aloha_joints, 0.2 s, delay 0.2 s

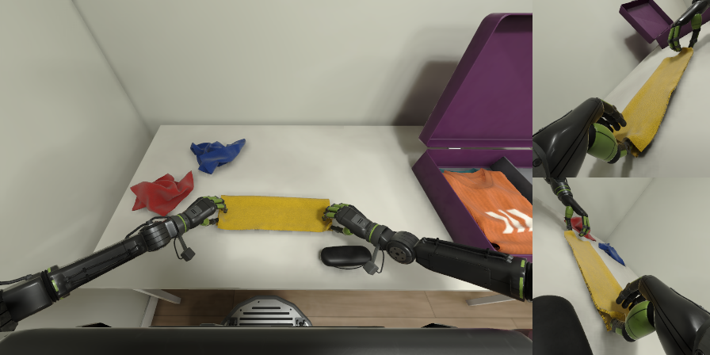R joints 31 67 -83 102 70 15 -16, 400 -220 34, 36 31 -88, 64 61 47, 26, tips 15 26 124, 21 67 125, 4 67 125, -12 68 122, -28 70 109. L joints 15 55 -56 102 3 -3 44, 430 165 34, 34 -31 -89, -67 58 -46, 26, tips 15 -26 125, 21 -67 125, 4 -68 125, -13 -68 122, -28 -70 109. Torso joints 474. Base. Head 0 52. Camera 97 0 676, 62 0 -79, 0 -100 0
[0.261, 0.960, -0.984, 1.778, 0.059, -0.053, 0.760, 0.27, 0.015, -0.026, 0.125, 0.021, -0.067, 0.125, 0.004, -0.068, 0.125, -0.013, -0.068, 0.122, -0.028, -0.070, 0.109, 0.545, 1.178, -1.452, 1.785, 1.218, 0.267, -0.284, 0.27, 0.015, 0.026, 0.124, 0.021, 0.067, 0.125, 0.004, 0.067, 0.125, -0.012, 0.068, 0.122, -0.028, 0.070, 0.109, 0.474, 0.000, 0.000, 0.000, 0.001, 0.906]

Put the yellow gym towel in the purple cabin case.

[0.196, 1.009, -0.940, 1.823, 0.055, -0.047, 0.761, 0.27, 0.015, -0.026, 0.125, 0.021, -0.067, 0.125, 0.004, -0.068, 0.125, -0.013, -0.067, 0.122, -0.027, -0.069, 0.109, 0.542, 1.225, -1.456, 1.819, 1.216, 0.247, -0.277, 0.27, 0.015, 0.026, 0.124, 0.021, 0.067, 0.125, 0.004, 0.067, 0.125, -0.013, 0.068, 0.121, -0.028, 0.070, 0.110, 0.474, 0.000, 0.000, 0.000, -0.001, 0.907]
